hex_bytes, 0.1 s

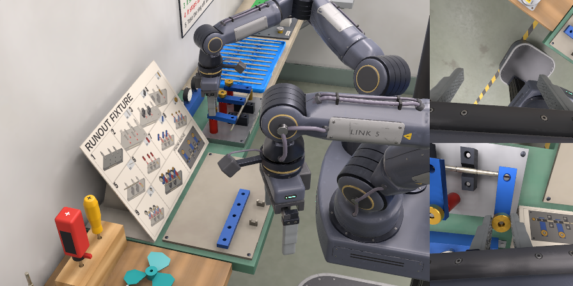R -43 874 1353, 0 100 0, -10 0 -99, 26. L 83 665 667, 0 100 0, -15 0 99, 110. Base. Camera 1775, -2 59 80, 100 4 0

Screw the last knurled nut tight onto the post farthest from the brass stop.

8068057FD802808868FF5800800800800800800000800800800
